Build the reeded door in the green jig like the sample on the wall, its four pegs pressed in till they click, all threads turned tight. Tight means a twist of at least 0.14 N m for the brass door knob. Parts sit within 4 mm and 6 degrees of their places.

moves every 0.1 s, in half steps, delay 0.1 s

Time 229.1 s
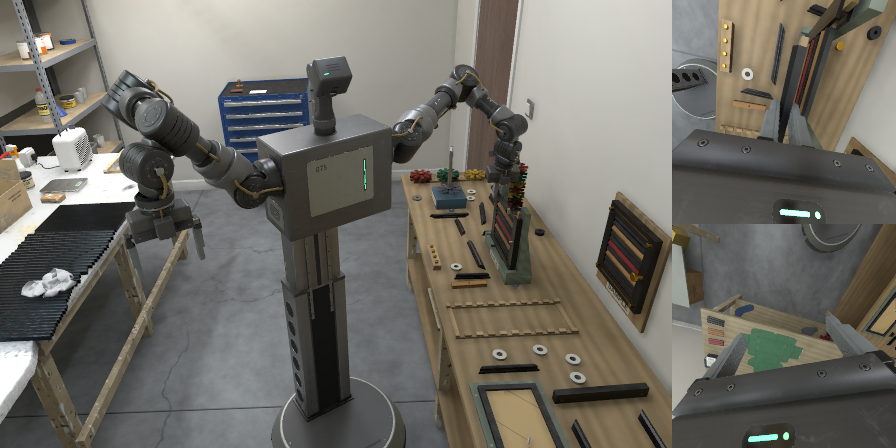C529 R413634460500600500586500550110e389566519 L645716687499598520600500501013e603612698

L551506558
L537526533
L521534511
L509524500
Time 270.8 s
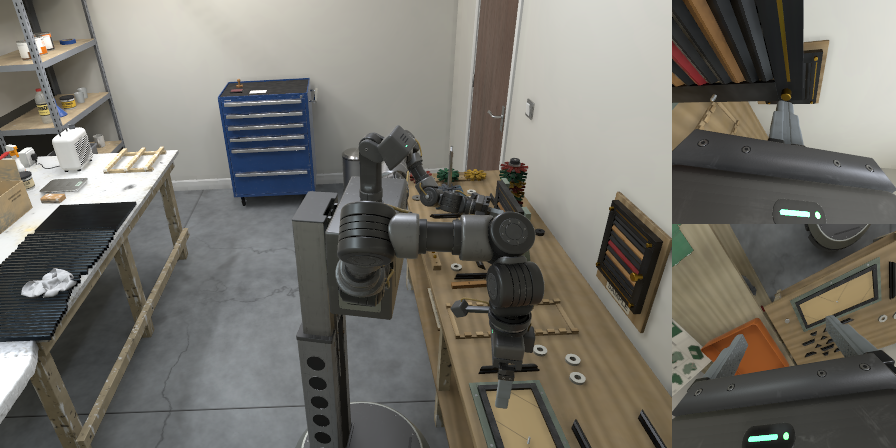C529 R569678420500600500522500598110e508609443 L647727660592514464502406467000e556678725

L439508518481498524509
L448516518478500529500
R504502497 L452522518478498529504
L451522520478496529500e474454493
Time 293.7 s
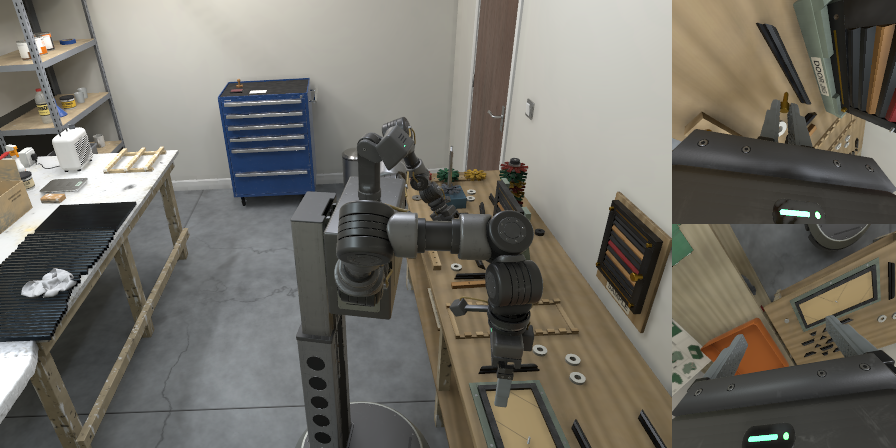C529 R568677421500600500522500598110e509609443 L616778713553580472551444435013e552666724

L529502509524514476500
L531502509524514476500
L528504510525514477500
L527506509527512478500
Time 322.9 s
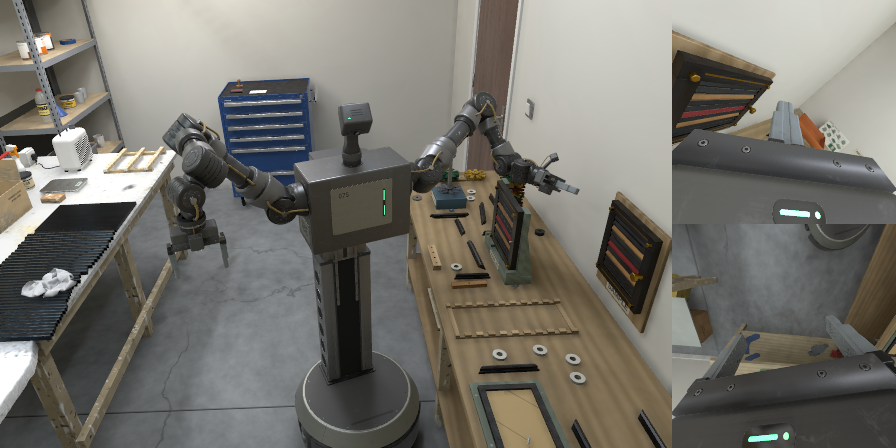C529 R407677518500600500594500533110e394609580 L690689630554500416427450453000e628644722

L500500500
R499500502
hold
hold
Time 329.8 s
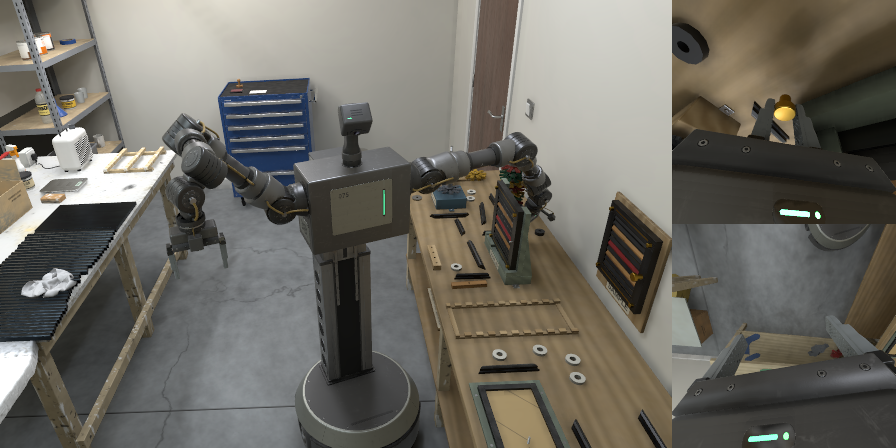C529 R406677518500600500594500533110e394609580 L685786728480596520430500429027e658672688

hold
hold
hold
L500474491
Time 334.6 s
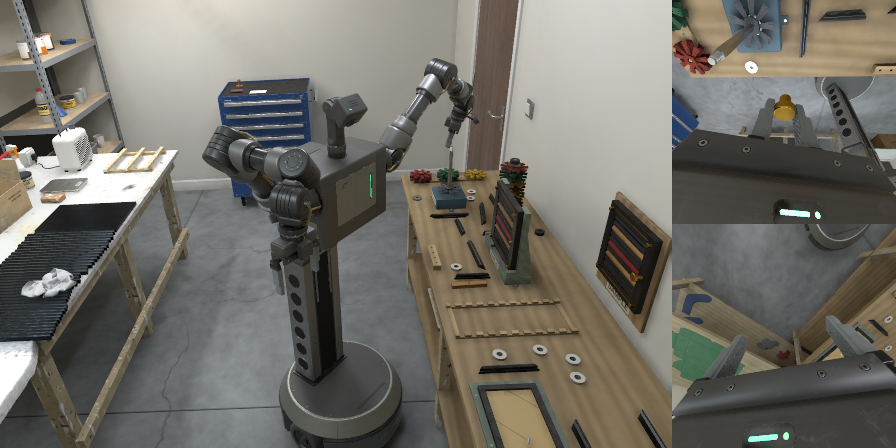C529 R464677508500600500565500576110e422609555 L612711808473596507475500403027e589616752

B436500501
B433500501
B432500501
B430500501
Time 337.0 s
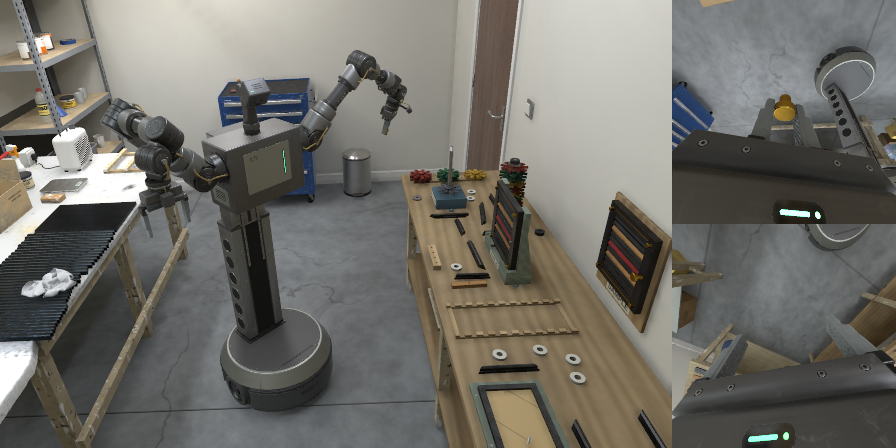C529 R365677576500600500574500567110e332609627 L552711854474596510462500407027e521616803

B500500429
R500500500 L501500498 B500500426
B500500424
B500500425
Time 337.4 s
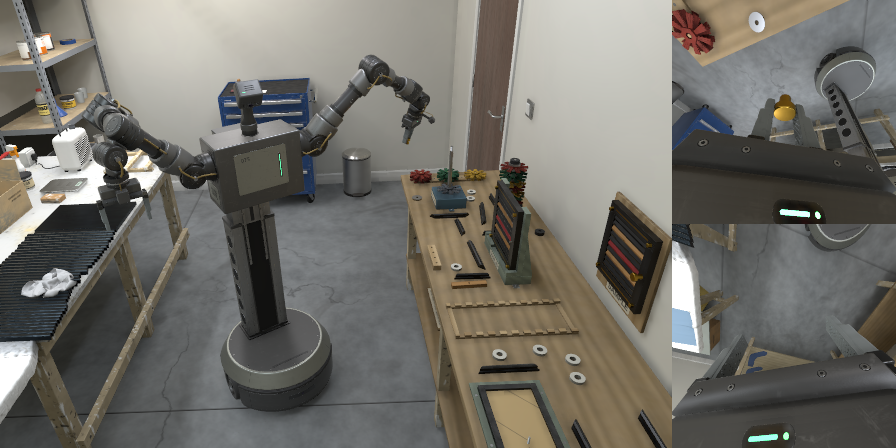C529 R331677588500600500587500549110e310609644 L574711818477596516443500418027e532616776

B500500429
R499500502 B500500435
B500500442
R502498501 L501500503 B500500449
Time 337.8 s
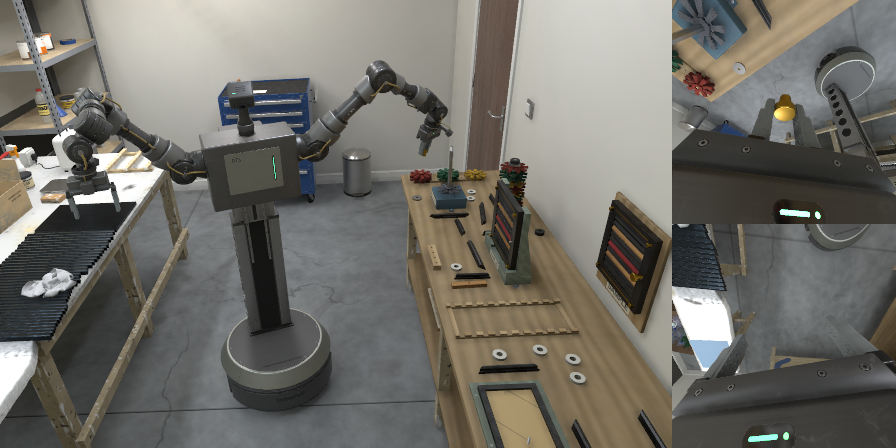C529 R298677608500600500596500527110e289609671 L588711775481596521426500433027e538616741

B500500460
L499500502 B500500472
R501500498 L499500502 B500500484
R504500497 L500500504
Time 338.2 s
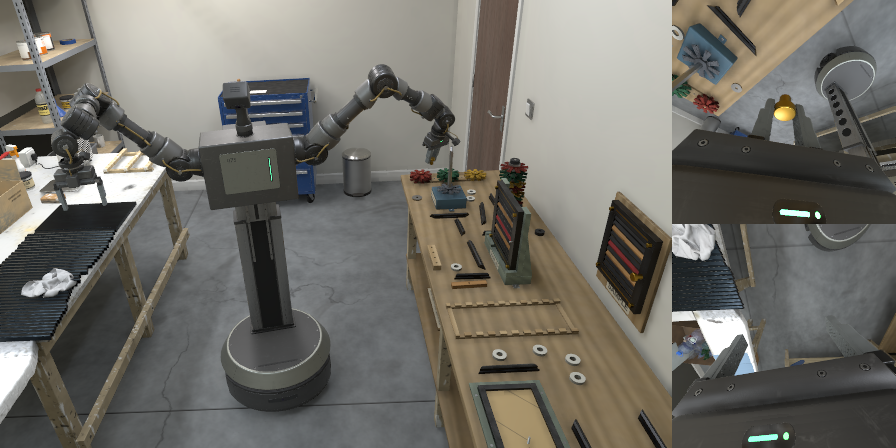C529 R287677618500600500598500518110e284609682 L591711758483596523420500440027e538616728

hold
hold
hold
hold
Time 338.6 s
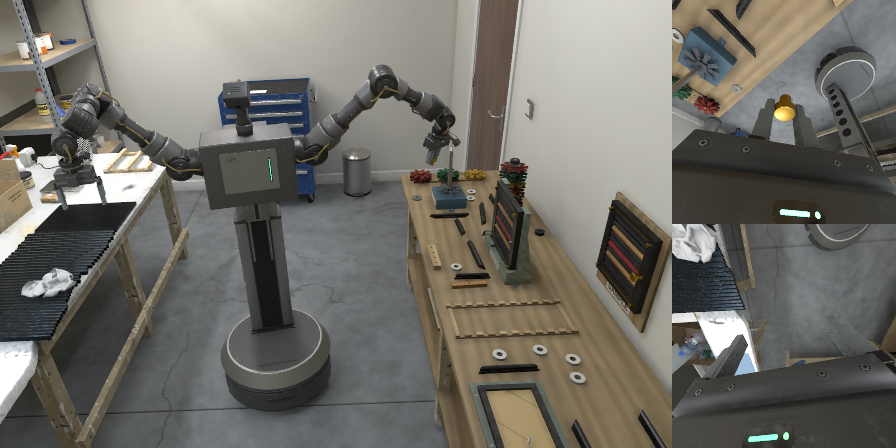C529 R287677618500600500598500518110e284609682 L591711758483596522420500441027e538616728

hold
L504506497498500499500
L514524490493502496500
L531550475483506493500e521524529
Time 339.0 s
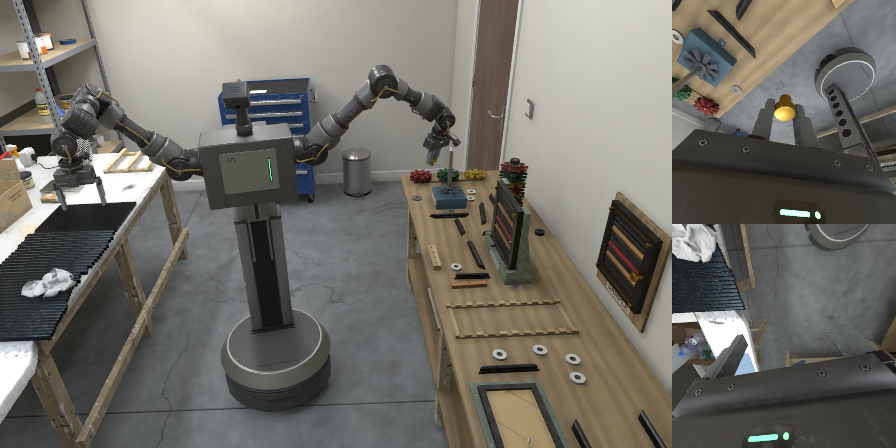C529 R287677618500600500598500518110e284609682 L592712758484596521420500441027e538616729

L547578457472506488500e532540542
L558598431459502483500e539554559
L566612399446498478500e544572571
L568610369436490471500e544582568
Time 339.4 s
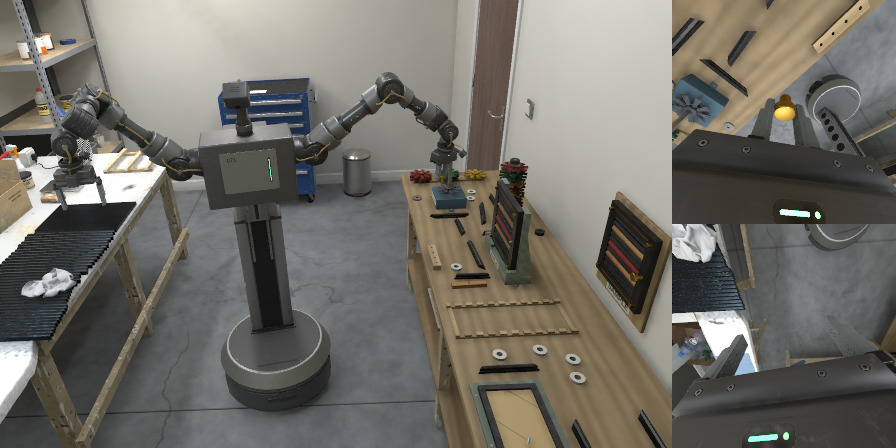C529 R287677618500600500598500518110e284609682 L604734743496600492418492444027e548629741

L562592354433480468500e538582552
L550560361441476469500e529566526
L537534377451476472500e523552508
L529518393459476474500e517540498
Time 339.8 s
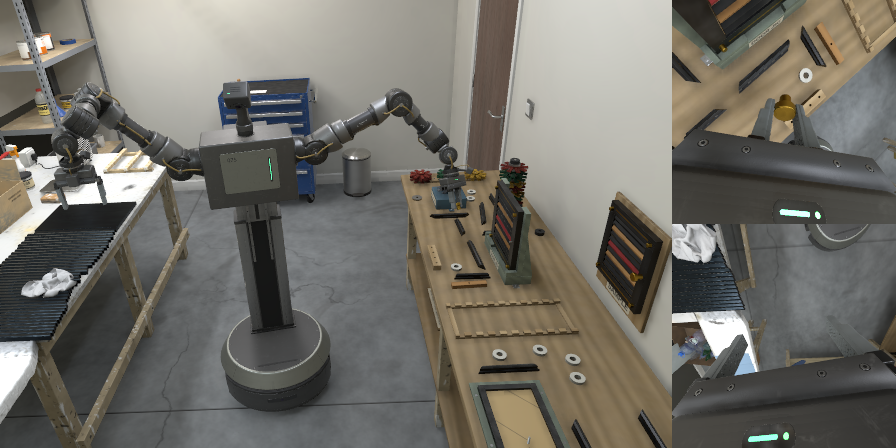C529 R287677618500600500598500518110e284609682 L616749713521585452424483437027e555644748

L521508412465476477500e514532491
L517500428472480481500e512526490
L515498445482484484500e508518493
L511496461486488488500e505512496
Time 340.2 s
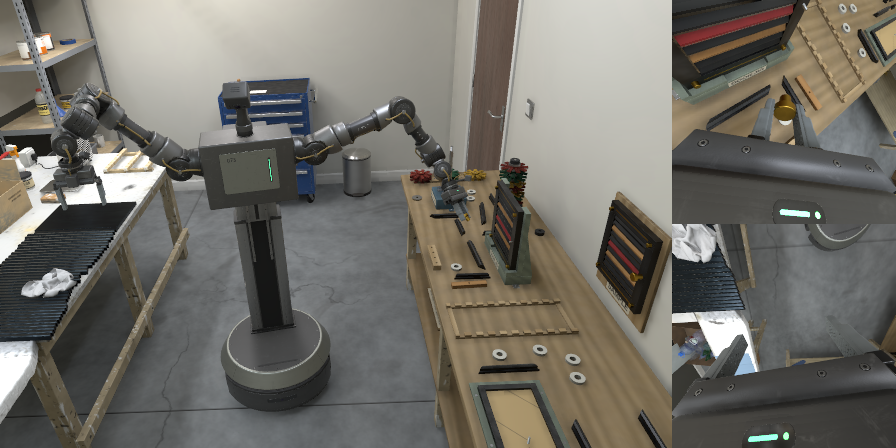C529 R287677618500600500598500518110e284609682 L620750697541570441432480430027e557650746

L505496478492492494500
hold
hold
hold
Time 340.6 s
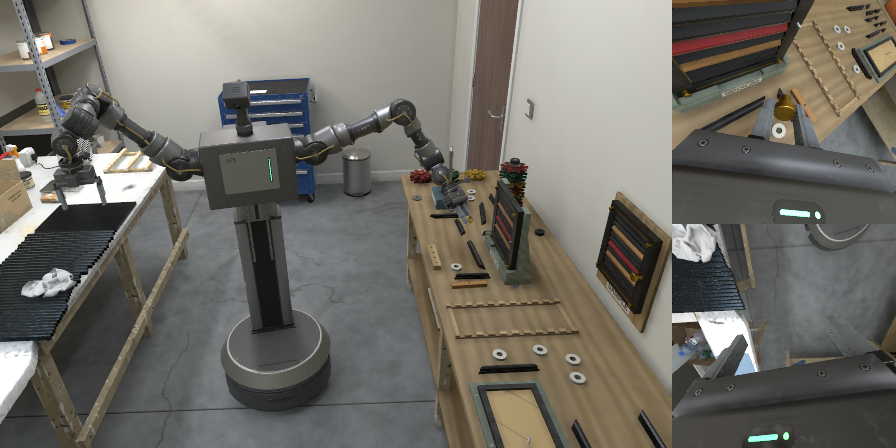C529 R287677618500600500598500518110e284609682 L621750694545566440434480428027e558651746

L500500500
hold
hold
hold
L498498499
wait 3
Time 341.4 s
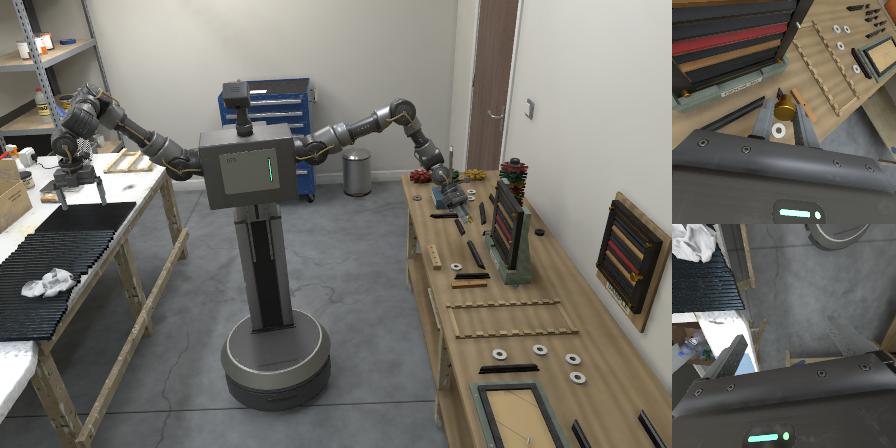C529 R287677618500600500598500518110e284609682 L621750694544566440434480428027e558651745

L498500499
L500500491496498503500
L502498479490492506500
L505494464485484512500e503506495
L507488452477478517500e505510496
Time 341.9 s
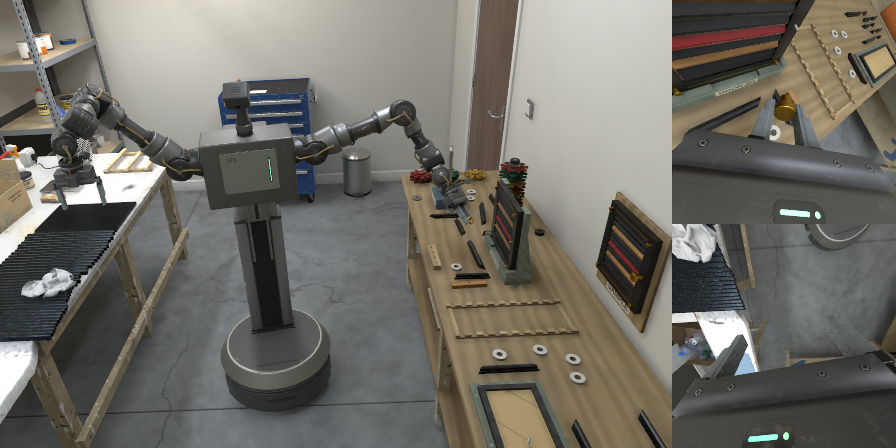C529 R287677618500600500598500518110e284609682 L621749689545565438440471426027e558652745

L510484446468470522500e504514500
L512478447458462525500e504518505
L513470453449452525500e504520509
L515468463441444523500e504522509
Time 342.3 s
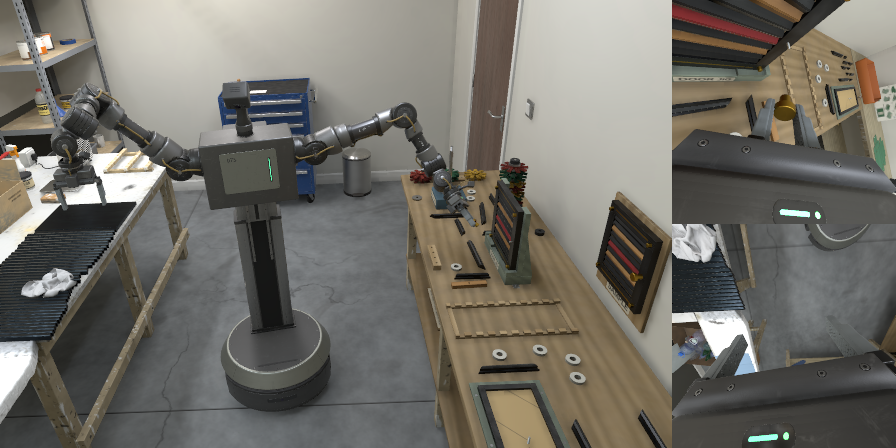C529 R287677618500600500598500518110e284609682 L624745678553554434469440426027e559656746

L513470475434442518500e507534508
L512472490437444508500e508540506
L511478501443448502500e509548505
L511484510447452497500e510560498
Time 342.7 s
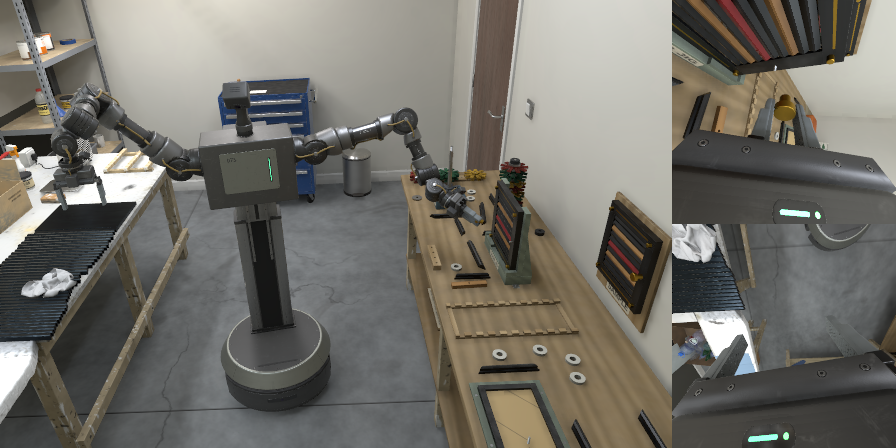C529 R287677618500600500598500518110e284609682 L626739675576529442502410457027e561664747

L506490519450454492500e511572492
L503498524458458489500
L500504525469466491500
L499504520478474491500
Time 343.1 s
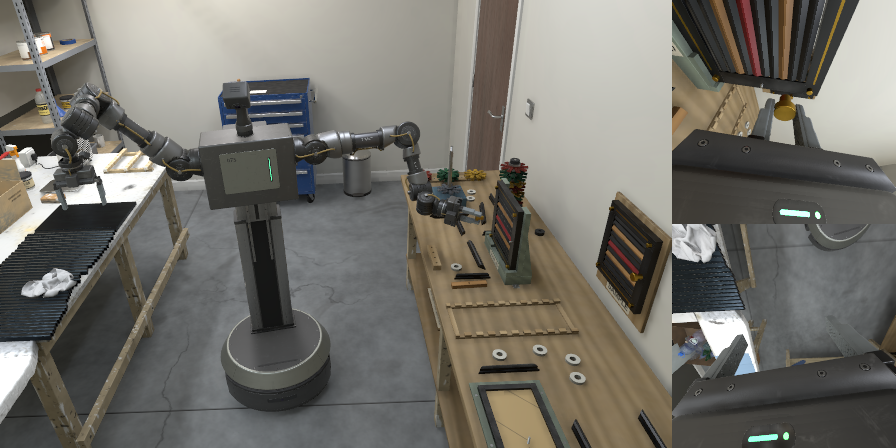C529 R287677618500600500598500518110e284609682 L627738679591510459505401486027e562676746

L498506517484480492500
L498504512489486492500
L497504510492490494500
L499502506495494497500
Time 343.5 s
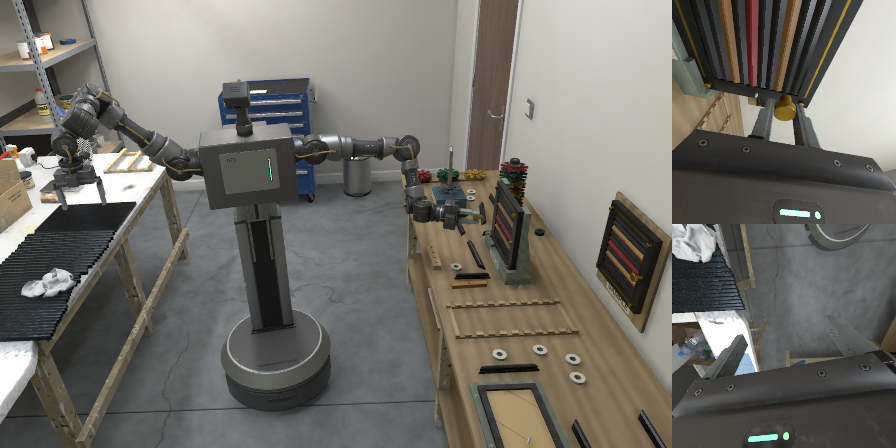C529 R287677618500600500598500518110e284609682 L627740682596500472500400499027e562692745

L499500502
hold
hold
L500500500
hold
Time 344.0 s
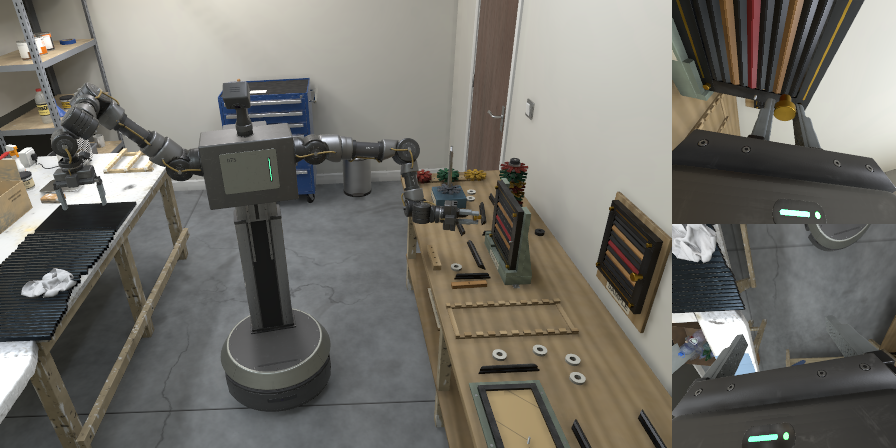C529 R287677618500600500598500518110e284609682 L627740683596500473500400500027e562693744

L504506488
L507516470
L511528449
L516540431
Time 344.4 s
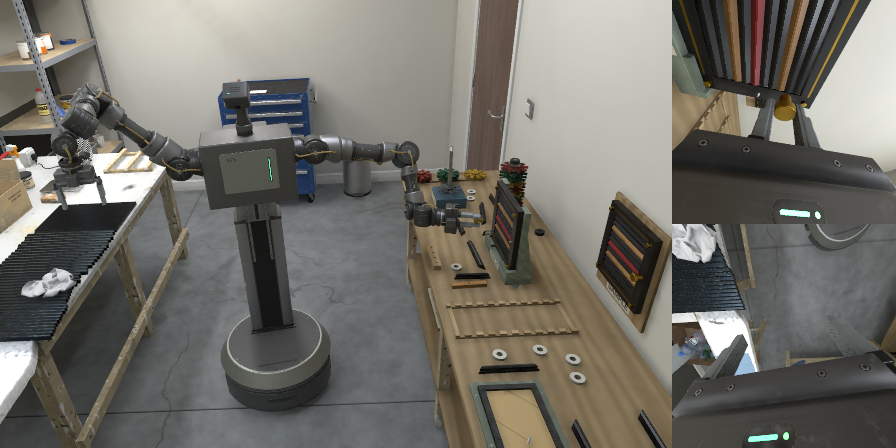C529 R287677619500600500598500518110e284609682 L628742678596500473500400500027e562696743

L521544425
L525544427
L526536441
L524526463
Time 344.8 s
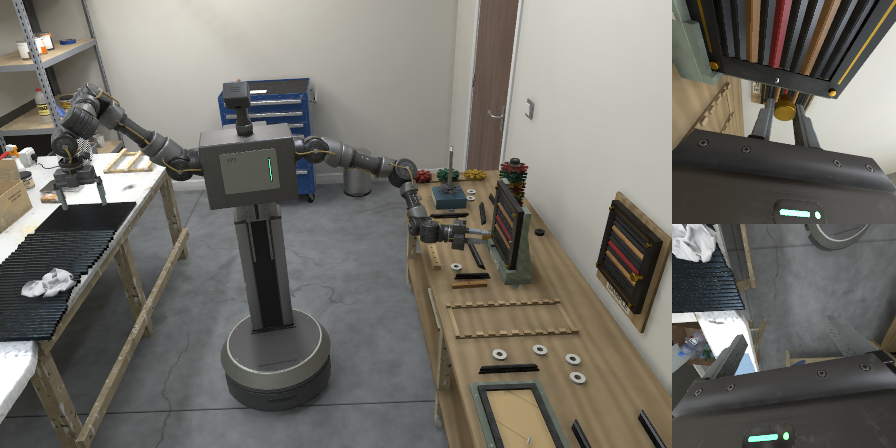C529 R287677618500600500598500518110e284609682 L634753661596500474500400500027e557716733

L516514482
L507504495
hold
hold
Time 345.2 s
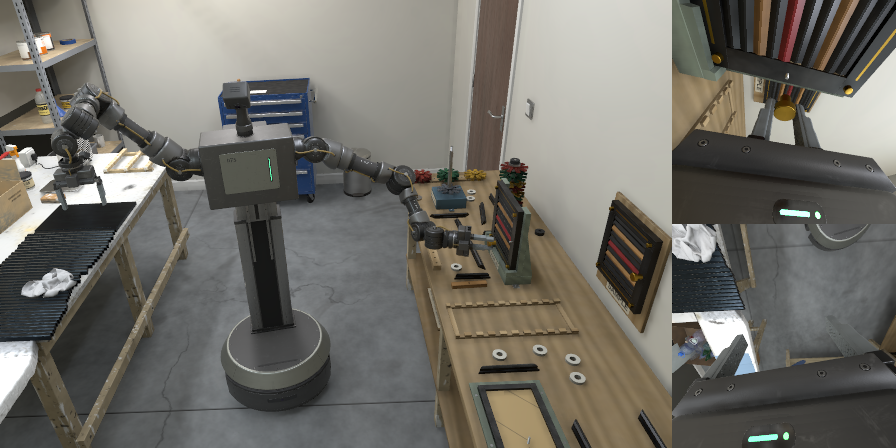C529 R287677618500600500598500518110e284609682 L636755659596500473500400500027e556718730

hold
L512500502
L525500504
L529502506
L523502508
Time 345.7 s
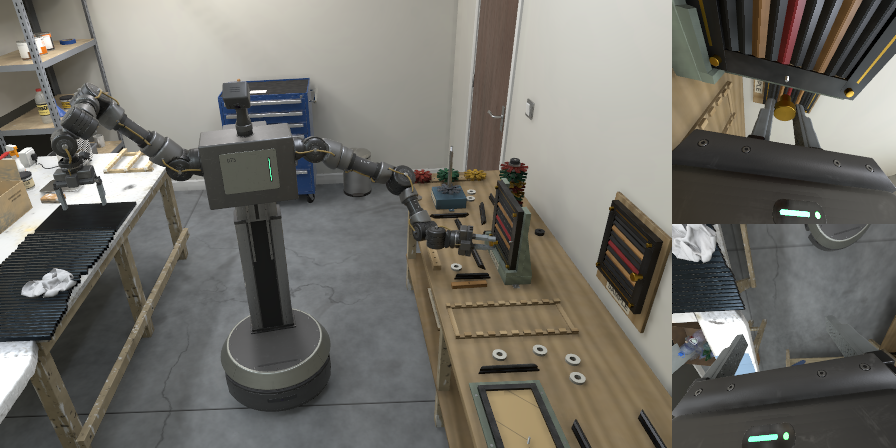C529 R287677618500600500598500518110e284609682 L640755659596500473500400500027e556719730

L513500505
hold
hold
hold
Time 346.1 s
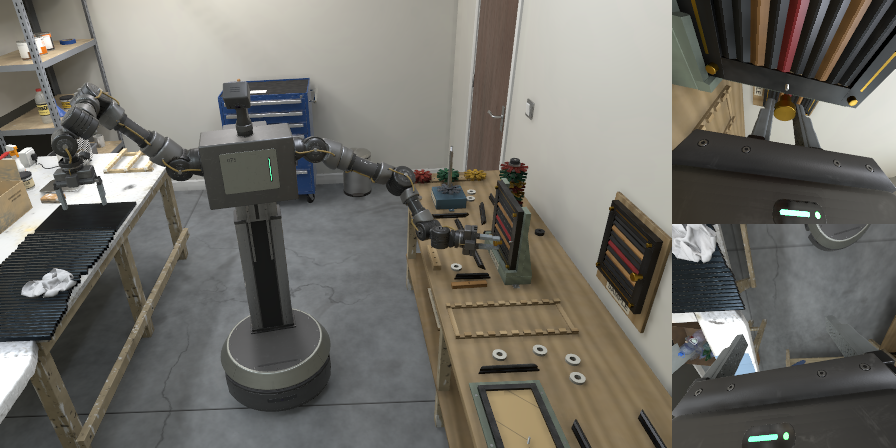C529 R287677618500600500598500518110e284609682 L642755660596500473500400500027e556719730

hold
L512498499
L522496498
L524498497
L522500498
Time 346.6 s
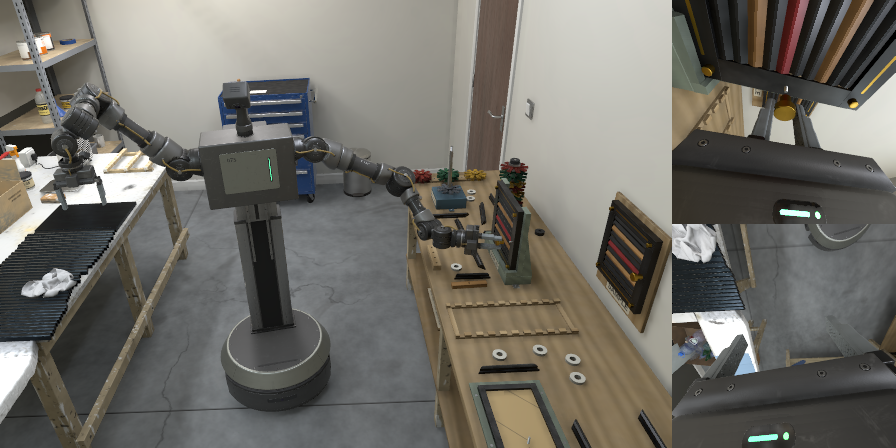C529 R287677618500600500598500518110e284609682 L645755660596500473500400500027e555720728

L519500499
L513498500
L511498501
L509498500
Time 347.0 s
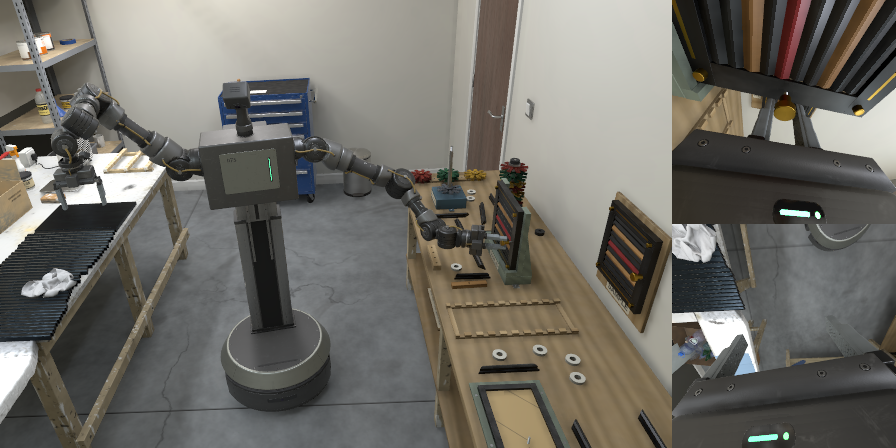C529 R287677618500600500598500518110e284609682 L649755660596500473500400500027e555720726

hold
hold
L500500500
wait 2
L504498500
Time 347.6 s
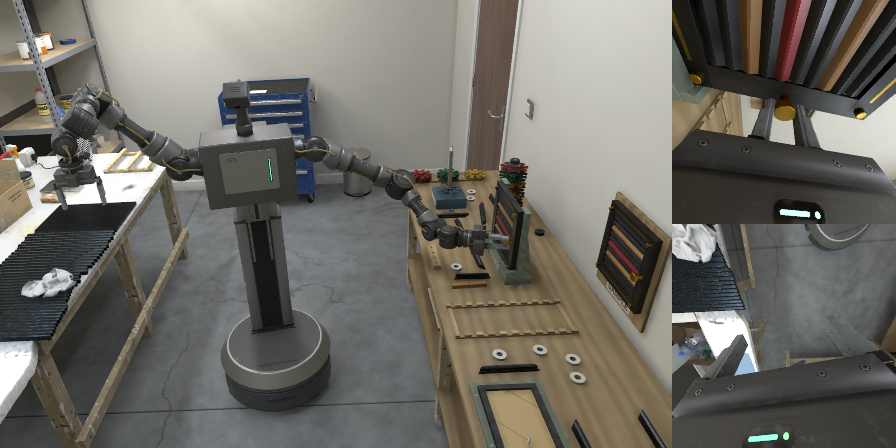C529 R287677618500600500598500518110e284609682 L650755660596500473500400500027e555721726

L506498501
hold
L500498500500498500512
hold
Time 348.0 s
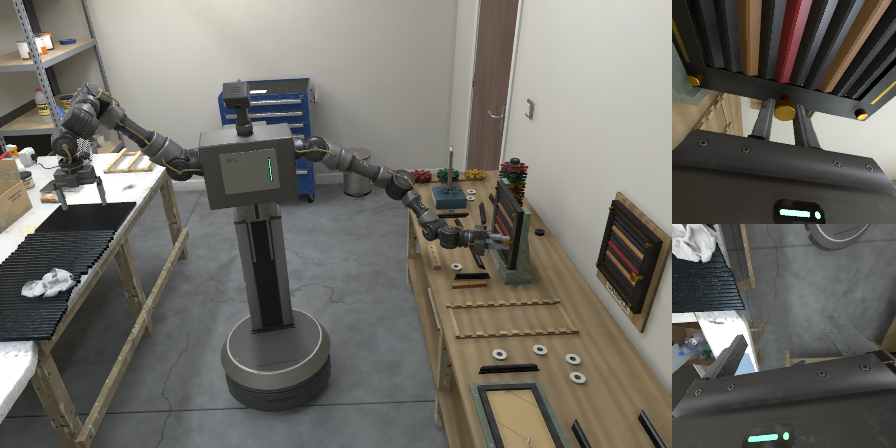C529 R287677618500600500598500518110e284609682 L651755659596500474500400500027e554721725

L499498502500500500500
hold
hold
L500502500500492500500
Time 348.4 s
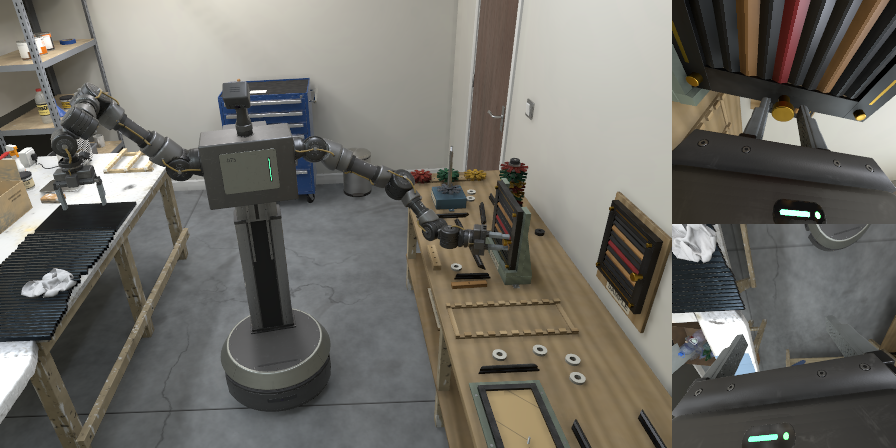C529 R287677618500600500598500518110e284609682 L651754660596500474500400500039e555721725

L499500502500482500500
L498500504500472500500e489510460
L497498505500468500500
L497498505500474500500
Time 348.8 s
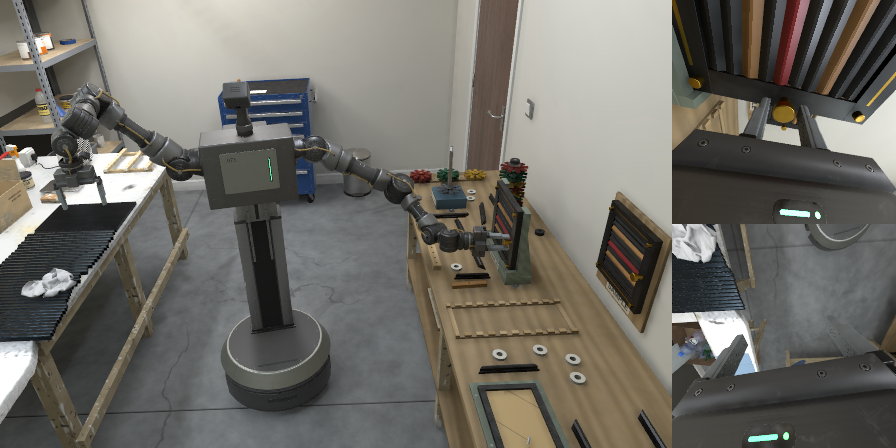C529 R287677618500600500598500518110e284609682 L651755660599500489500400500039e553723720

L497500505500480500500
hold
hold
L500500500
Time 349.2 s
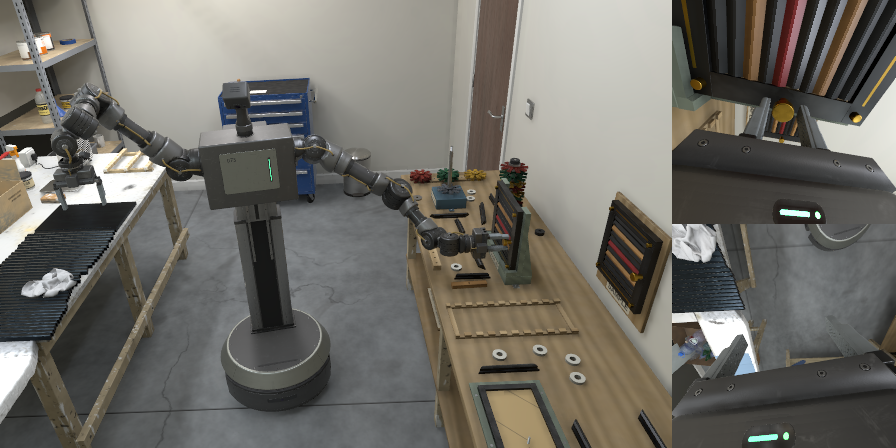C529 R287677618500600500598500518110e284609682 L650754661600500501500400500039e551725713

L500500500500500500462
hold
hold
hold
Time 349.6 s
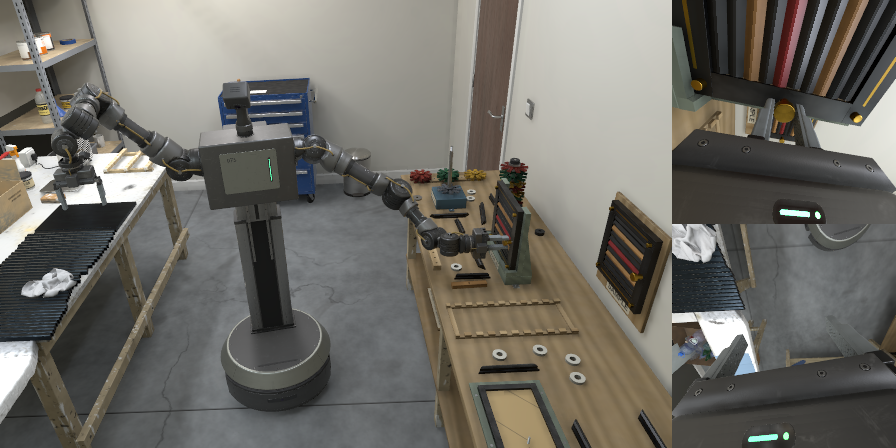C529 R287677618500600500598500518110e284609682 L650755661600500501500400500027e551725712

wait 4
L497496501
hold
hold
hold
L500496500
L503496499
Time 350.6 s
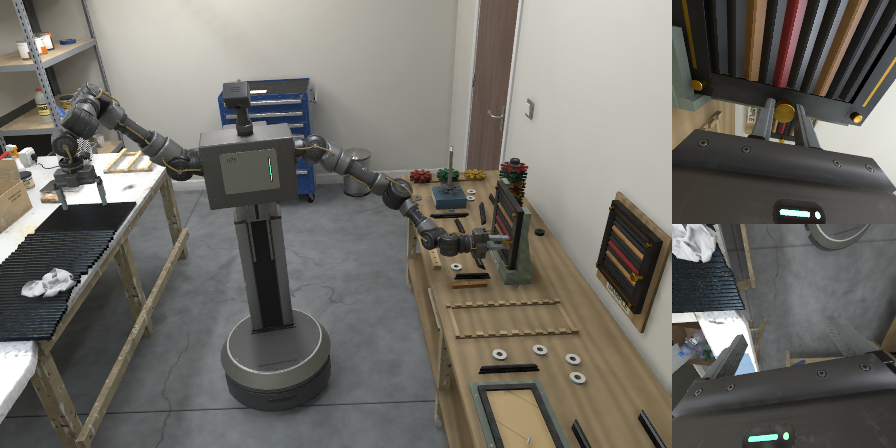C529 R287677618500600500598500518110e284609682 L650755661600500501500400500027e551725713

hold
L502496501507500499500
L502496501545500501500
L502496501583500501500
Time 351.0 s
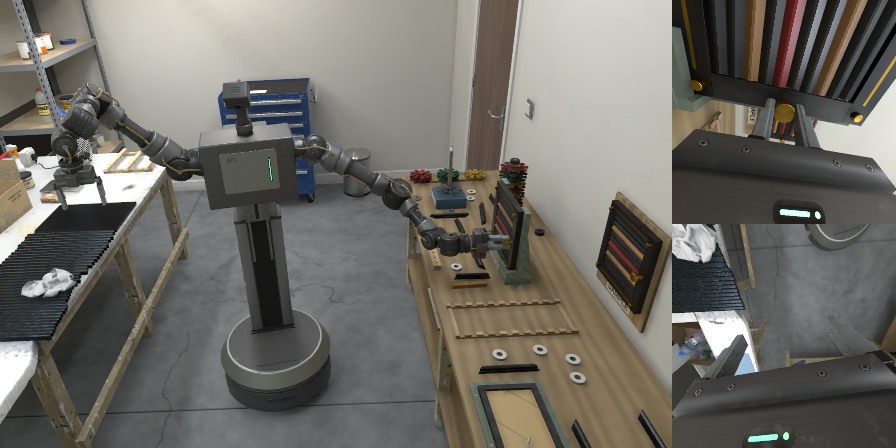C529 R287677618500600500598500518110e284609682 L650755661600500501500400493027e551724713

L503496499601500501500
L503496499606500501500
L502496501606500501500
L502496501604500500500
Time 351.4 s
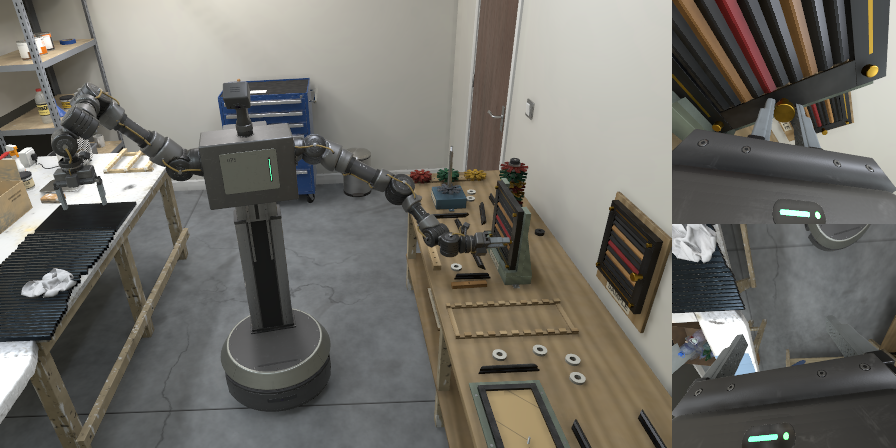C529 R287677618500600500598500518110e284609682 L650755661600500501501425434027e553720713

L502496501604500500500
L502494501604502500500
L502494501606502501500
L502494501604500500500
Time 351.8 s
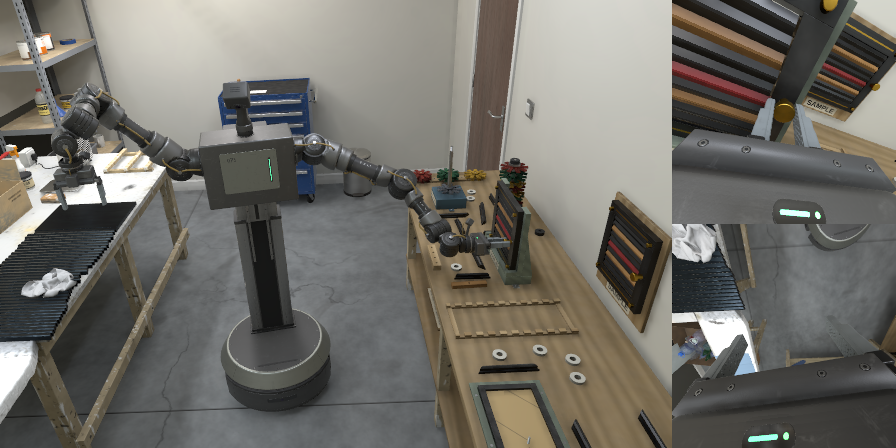C529 R287677618500600500598500518110e284609682 L651755661600500501501494400027e556713712

L501494498604500500500
L501494498606500499500
L501494498606502501500
L501494498606502501500
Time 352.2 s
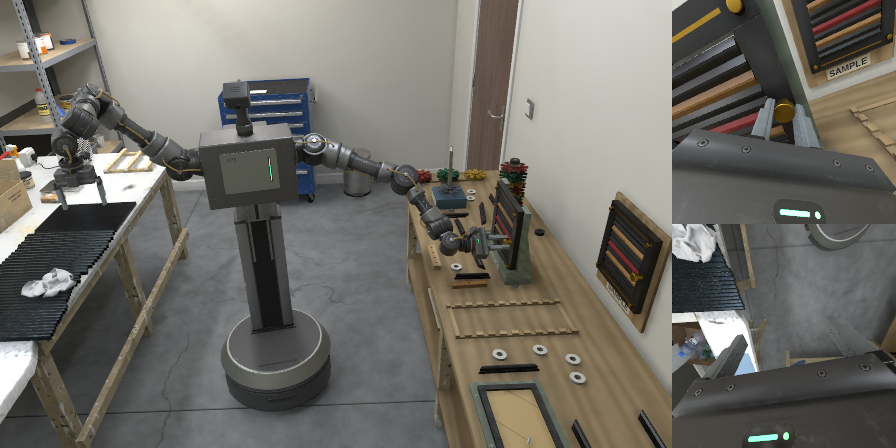C529 R287677618500600500598500518110e284609682 L651755661600500502501567425027e557708710

L501494498604500500500
L501494498604500500500
L501496498604502500500
L501496498606502499500
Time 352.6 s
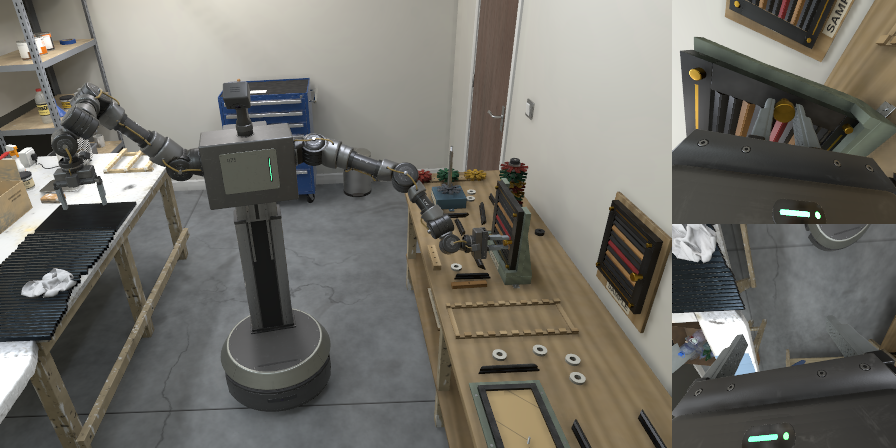C529 R287677618500600500598500518110e284609682 L651755661600501502500600494027e557704705

L501496498604500500500
L501496498606500501500
L501496498606500501500
L501496498598500499500
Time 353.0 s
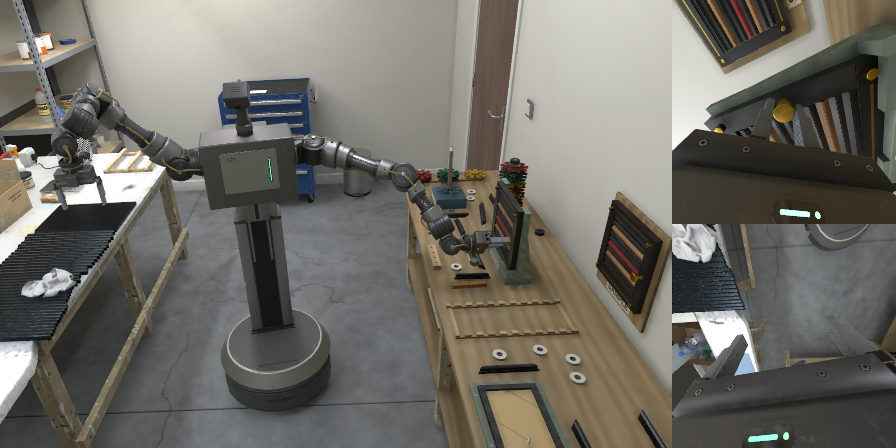C529 R287677618500600500598500518110e284609682 L651755661600500501499574567027e556701699

L501496498561500500500
hold
L502496501503502499500
L502496501501502498500
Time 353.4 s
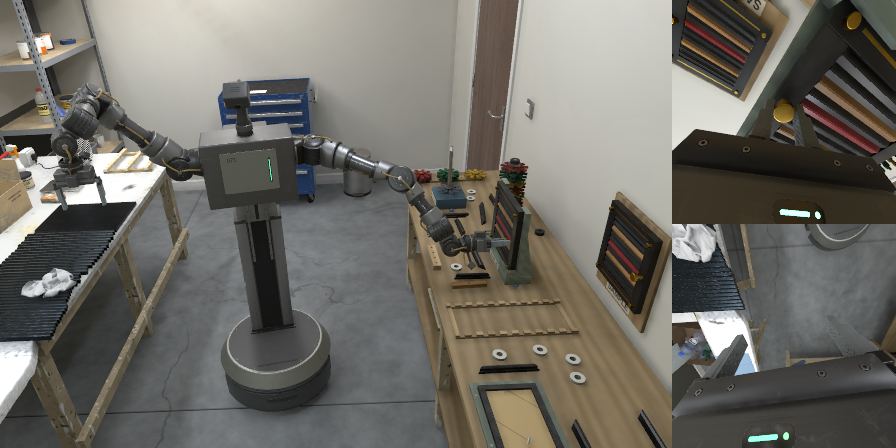C529 R287677618500600500598500518110e284609682 L651755661600500502498536593027e553701693

hold
L503496499501500498511
hold
hold
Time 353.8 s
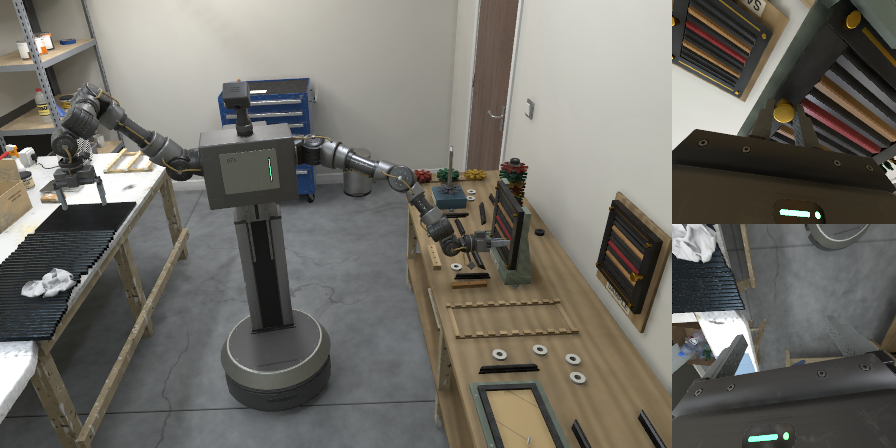C529 R287677618500600500598500518110e284609682 L651755661600500501499535594027e554701693

L500498500
L498500499491500500500
L498500499455500499500
L497500501420500499500
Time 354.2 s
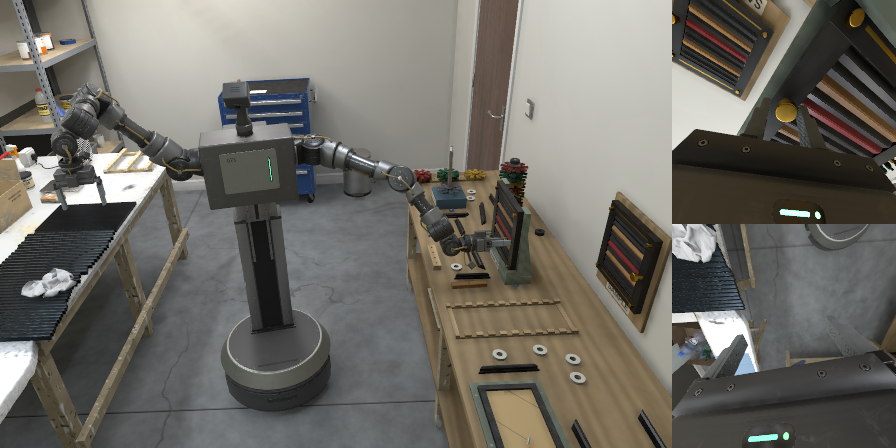C529 R287677618500600500598500518110e284609682 L651754661600500501499542591038e554701695

L497500501402500498500
L499500502397500498500
L500500500397502498500
L500500500397502498500
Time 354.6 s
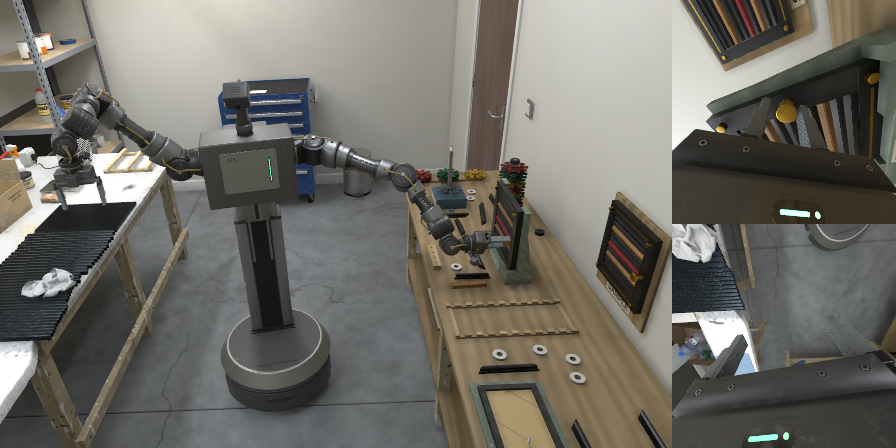C529 R287677618500600500598500518110e284609682 L650754661600500502499588548038e556702700

L500500500399500499500
L500500500399500499500
L500500500400500497500
L500500500400500497500
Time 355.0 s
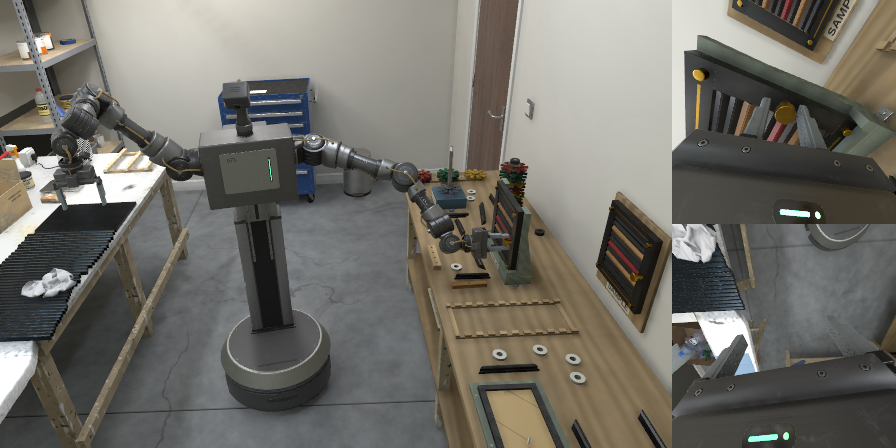C529 R287677618500600500598500518110e284609682 L650754661600500502500593462038e557705707

L500500500400502497500
L500500500400502497500
L500500500399500499500
L500500500399500499500
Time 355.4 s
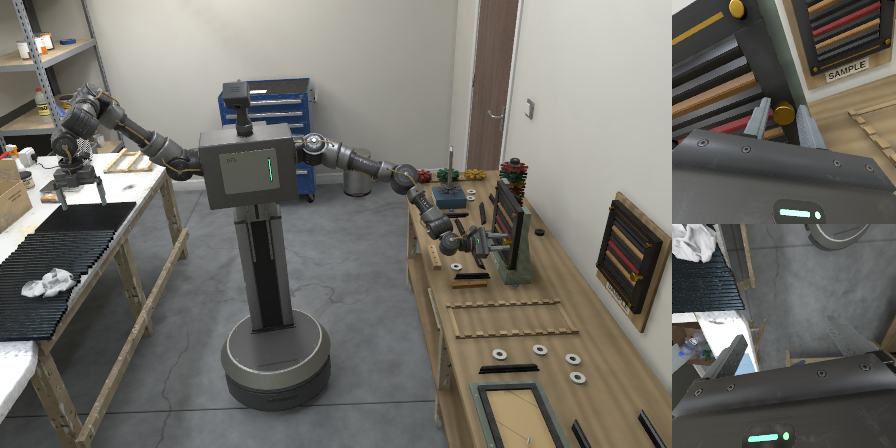C529 R287677618500600500598500518110e284609682 L650754661600500501501548412038e557709710

L499500502398500496500
L500500500398500496500
L500500500399500499500
L499500502399500499500
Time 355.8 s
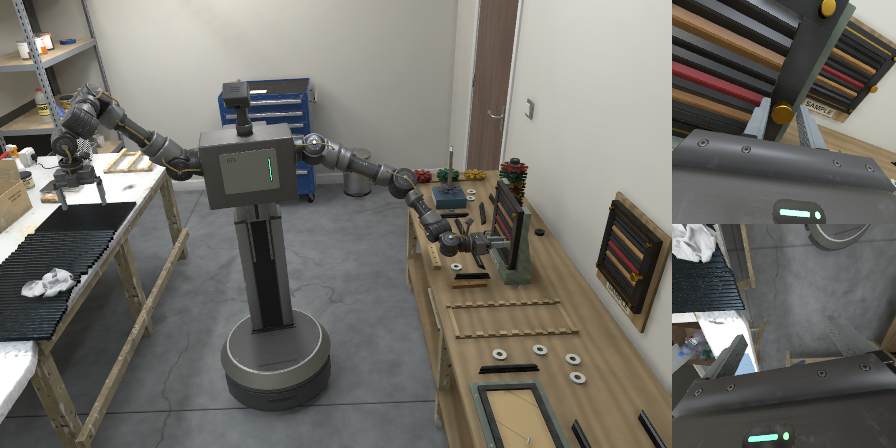C529 R287677618500600500598500518110e284609682 L651754661600500501501464407038e555716713

L498500499400500497500
L498500499397500498500
L500500500399500499500
L500500500400500497500
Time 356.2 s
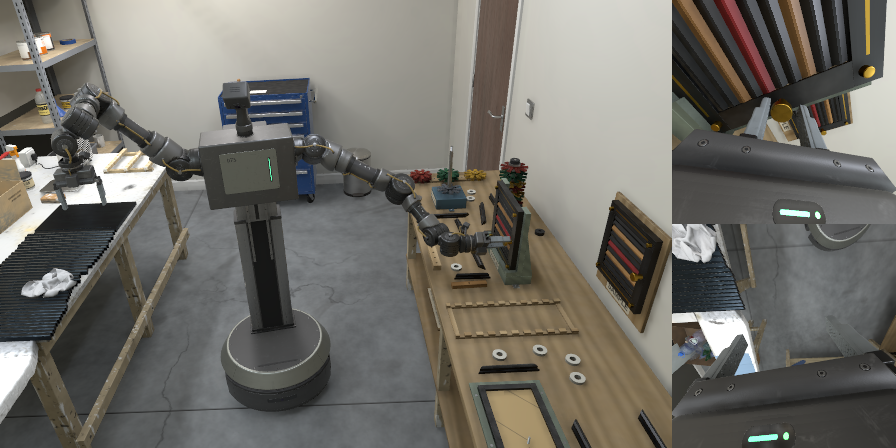C529 R287677618500600500598500518110e284609682 L650754661600500501501413451038e553721713

L500500500398500496500
L498500499400500497500
L500500500399500499500
L500500500397500498500
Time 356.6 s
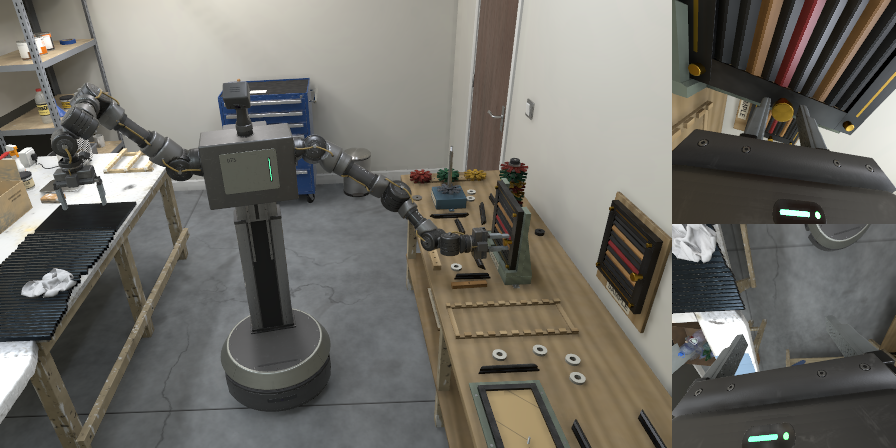C529 R287677618500600500598500518110e284609682 L650754661600500501499403526038e549728711

L500500500397500498500
L500500500399500499500
L500500500399500499500e484518487
L498500499406500498500
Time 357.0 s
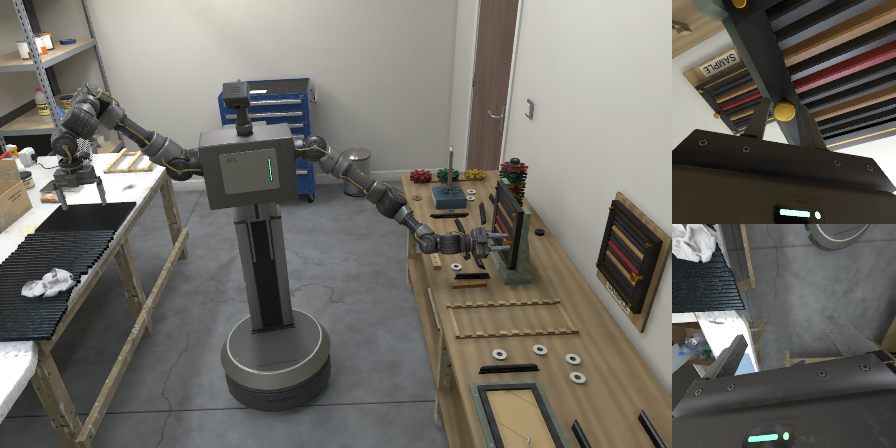C529 R287677618500600500598500518110e284609682 L651754661600500501499458591038e544734708

L499498502440500498500
hold
L500498500498500499500
hold
